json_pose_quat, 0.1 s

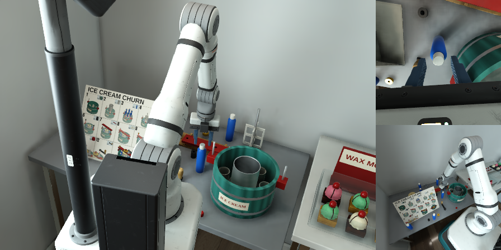R 513 -78 898, -1 0 -100, 9 -100 0, 44. Base. Camera -675 -181 1852, 80 11 -59, 18 -98 6
{"arm": {"position": [0.513, -0.078, 0.898], "rotation": [0.000, -0.999, -0.043, 0.003], "gripper": 0.044}, "base": [0.000, 0.000, 0.000]}

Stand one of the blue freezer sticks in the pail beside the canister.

{"arm": {"position": [0.513, -0.078, 0.880], "rotation": [0.000, -0.999, -0.043, 0.002]}}
